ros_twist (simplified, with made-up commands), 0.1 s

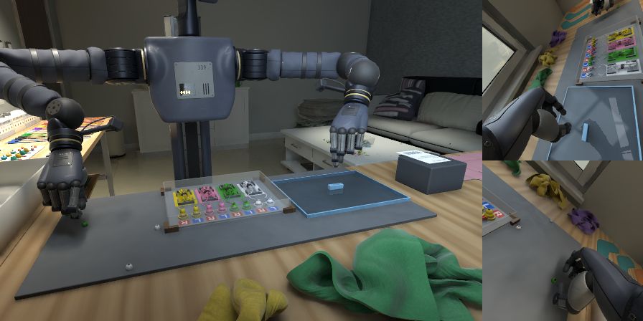R 486 -311 36, 0 0 -100, 100 0 0, 12, tips 17 28 107, 18 66 108, 7 44 74, -10 40 66, -22 39 59. L 528 277 104, 0 0 -100, -64 77 0, 7, tips 15 -31 125, 16 -63 126, 6 -43 74, -10 -40 66, -21 -39 59. Base. Camera 1110 -147 324, -91 28 -30, 29 96 -2

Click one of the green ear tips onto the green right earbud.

right_twist: {linear: {x: -0.003, y: 0.004, z: -0.094}, angular: {x: 0.00, y: 0.00, z: 0.00}}
right_gripper: {position: 0.012}
right_thumb: {thumb_x: 0.000, thumb_y: 0.000, thumb_z: 0.000}
right_index: {index_x: 0.000, index_y: 0.000, index_z: 0.000}
right_middle: {middle_x: 0.000, middle_y: 0.000, middle_z: 0.000}
right_ring: {ring_x: 0.000, ring_y: 0.000, ring_z: 0.000}
right_little: {little_x: 0.000, little_y: 0.000, little_z: 0.000}
left_twist: {linear: {x: 0.000, y: 0.000, z: 0.000}, angular: {x: 0.00, y: 0.00, z: 0.00}}
left_gripper: {position: 0.007}
left_thumb: {thumb_x: 0.000, thumb_y: 0.000, thumb_z: 0.000}
left_index: {index_x: 0.000, index_y: 0.000, index_z: 0.000}
left_middle: {middle_x: 0.000, middle_y: 0.000, middle_z: 0.000}
left_ring: {ring_x: 0.000, ring_y: 0.000, ring_z: 0.000}
left_little: {little_x: 0.000, little_y: 0.000, little_z: 0.000}
cmd_vel: {linear: {x: 0.000, y: 0.000}, angular: {z: 0.00}}
